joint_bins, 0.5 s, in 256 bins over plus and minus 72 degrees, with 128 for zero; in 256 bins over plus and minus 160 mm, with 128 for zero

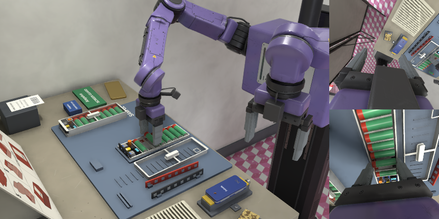R joints 122 34 47 97 94 78 -154, 526 -185 847, 0 0 -100, 3 100 0, 65. L joints 145 38 47 85 -14 -112 84, 522 256 1067, 0 0 -100, 27 -96 0, 94. Torso joints 647. Base. Camera 1071 599 1505, -52 -68 -51, -79 61 0

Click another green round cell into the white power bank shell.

126 128 128 128 127 126 129 149 128 128 128 128 128 128 128 255 128 128 128 128
